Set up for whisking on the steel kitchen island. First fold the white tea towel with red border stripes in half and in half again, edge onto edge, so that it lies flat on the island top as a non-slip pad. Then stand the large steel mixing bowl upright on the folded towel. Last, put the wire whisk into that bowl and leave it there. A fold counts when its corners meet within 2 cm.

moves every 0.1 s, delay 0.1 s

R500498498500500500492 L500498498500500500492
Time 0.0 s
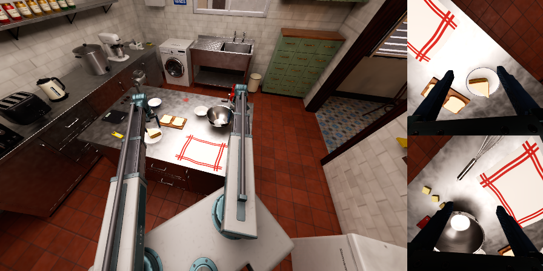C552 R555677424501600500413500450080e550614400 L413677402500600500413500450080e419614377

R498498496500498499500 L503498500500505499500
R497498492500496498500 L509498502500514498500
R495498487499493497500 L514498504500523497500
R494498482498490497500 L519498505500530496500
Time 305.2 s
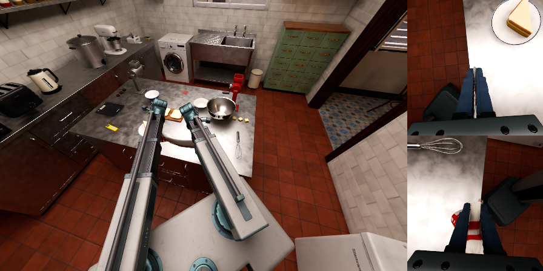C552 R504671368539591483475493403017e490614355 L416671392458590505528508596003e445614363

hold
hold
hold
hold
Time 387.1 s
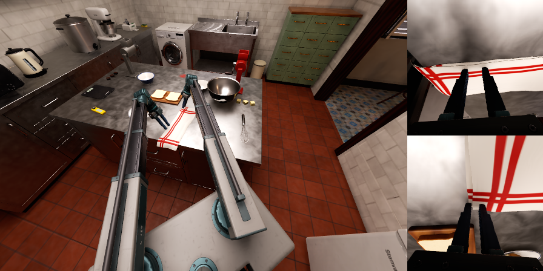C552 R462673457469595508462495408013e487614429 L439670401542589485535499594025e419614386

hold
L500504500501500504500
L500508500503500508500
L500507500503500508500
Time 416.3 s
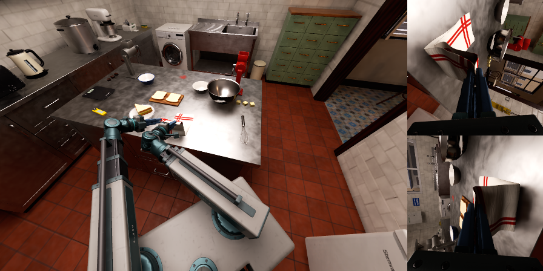C552 R460643386524546586490589456002e465614317 L438642389565545561512415551003e408614328

R507517521491498502500 L507518521489499503500
R509521525489497503500 L508521524487497504500
R509522527489495505500 L508522526488495506500
R509521527489493507500 L509521527490493507500
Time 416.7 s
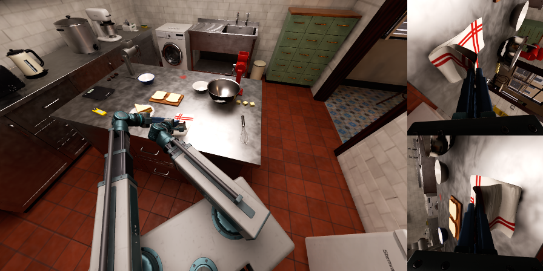C552 R463651396518559579489581442002e469614328 L441651399560559554514425565003e413614342

R509521526488492509500 L509520526491492509500
R509520526488491510500 L508520526491491510500
R509518526488491510500 L508519525491492510500
R509517526487492510500 L508517525491493510500
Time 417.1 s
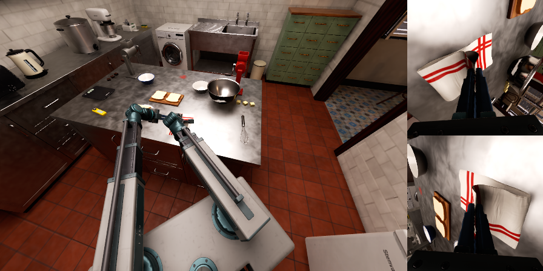C552 R467660407499573568487567427002e480614344 L445660411545573552515437576003e423614354

R509516526486494510500 L508516526491493509500
R509515527486495508500 L508516527490494508500
R509515528485496506500 L508516527487497506500
R509514527484498504500 L507514526486498504500
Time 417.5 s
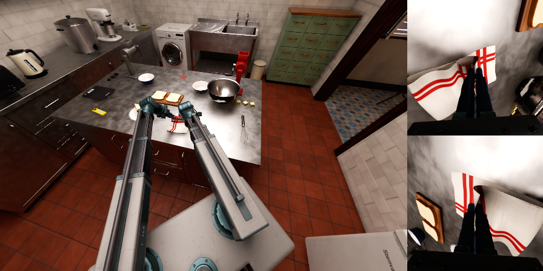C552 R470667420485585550486548414002e489614365 L449667423532585542515452586003e432614372

R508510522487499502500 L506510522487499503500
R506506515490499501500 L504506515490499502500
R503502506 L502502507
R502500501498500500500
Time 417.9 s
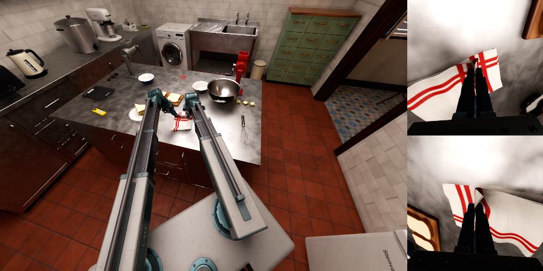C552 R473671427482591537486535407003e491614380 L451671431529591530515465593003e436614387

L499499498500500500500
hold
hold
R500500501499499499500 L499499501500499500500
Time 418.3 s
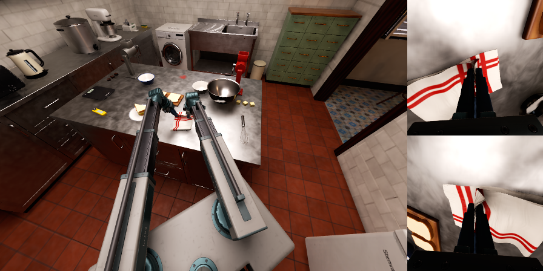C552 R473671427482591537486534407003e492614380 L451671431529591529515465593003e436614387

R500500504499498499500 L499500503499498501500
R501500506499498500500 L499500504499497501500
R501500506499497500500 L499500503499497500500
R501499505499497500500 L499499502499497500500
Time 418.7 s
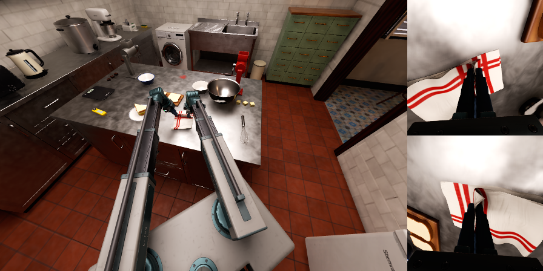C552 R473672430480592534489533406002e492614384 L451672432527592529511467594003e437614389

R501499505499497500500 L499499503499497500500
R501499505 L500499504499497500500
R500500506499498499500 L499499503499497500500
R500500506499497499500 L499499503499497500500
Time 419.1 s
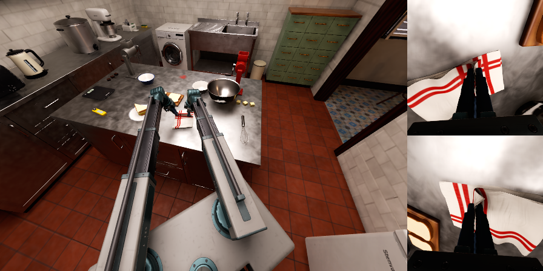C552 R473672433479592532492531405002e493614388 L451672434526592529507469595003e437614391

R501499505499497500500 L499499503
R501499503 L500499501500499501500
hold
hold
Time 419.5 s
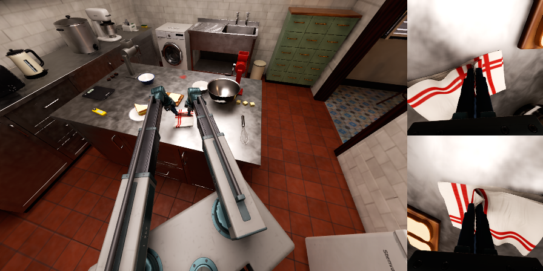C552 R473672435478593531495530405002e493614391 L451672435525592529505469595003e438614392

hold
R500498502499498503515 L499498500500499499500
R500496507498497506533
R501496510498496506500 L499498501500498500500
R501496511497494506540 L499498501501498500500
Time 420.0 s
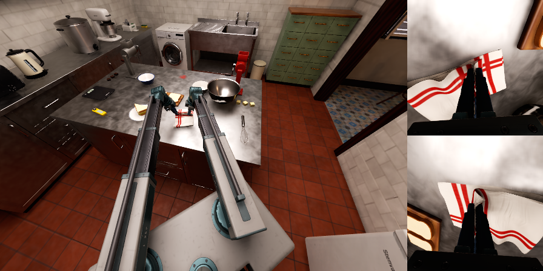C552 R473672437472592528496528404004e497614396 L451672436526592529504469595003e438614392

R498496512495494505540 L500497502501498500500
R498497514494494504540 L501497502501497500500
R497499516492495503529 L500497503501497500500
R497501517491495501500 L500498503501497500500
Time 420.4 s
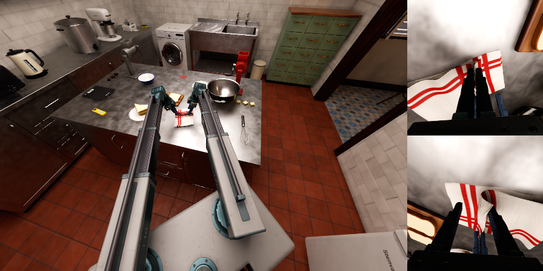C552 R473672443464591518503521402061e500614409 L451672437524592531500468595003e438614393

R497502517492495499500 L500498503501497500500
R497502516492496497500 L500497502501497500500
R498501514493498496500 L499496502501498500500
R498501513495499496500 L499497502501498500500
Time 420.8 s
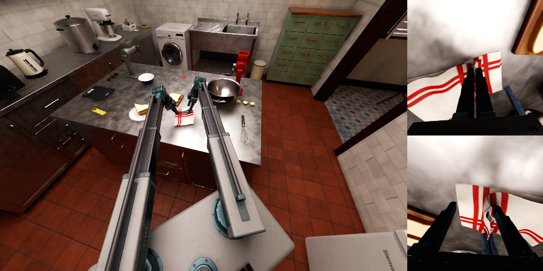C552 R471673450465594504510508401068e497614425 L450672439523592533496467594003e439614393

R499500509496500497500 L500497501501498500500
R499499506497500498500
R499498503
hold
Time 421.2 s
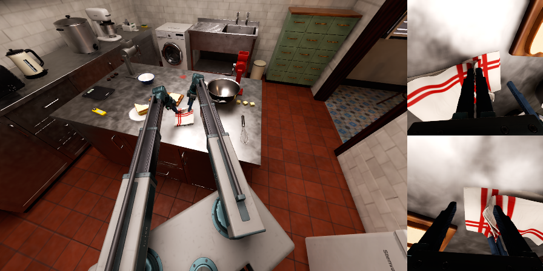C552 R471674455469595499510502401068e495614431 L451671439522591534495466594003e439614392

hold
hold
L499498499
R500496497504500502488
R501493494510500506500
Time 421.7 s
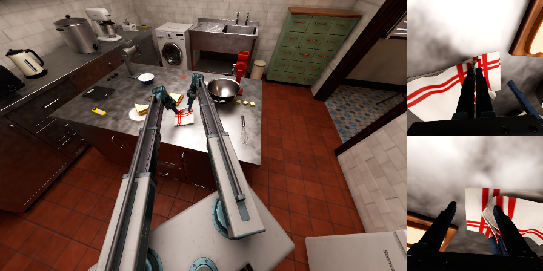C552 R471673454466594502510506401068e496614429 L450672439522591534495466594003e439614392

R502489492516500507478
R501486492522499506500
R500484494524498504481
R500482496523498502500
